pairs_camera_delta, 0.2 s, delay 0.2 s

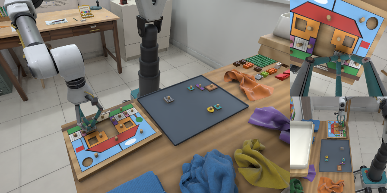R -221 116 685, 1 77 63, -93 25 -28, 6, tips 0 -8 198, 9 6 199, -9 5 199. Base. Camera 1288, -1 -77 -64

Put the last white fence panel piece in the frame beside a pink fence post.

position x=+1 y=+2 z=+4 rotation rx=-0.2 ry=-2.5 rz=+0.7 grip=-2 thumb thumb_x=+0 thumb_y=+11 thumb_z=-4 index index_x=-20 index_y=-9 index_z=-8 middle middle_x=+19 middle_y=-10 middle_z=-8 | base forward=+0 left=+0 turn_left=+0.0
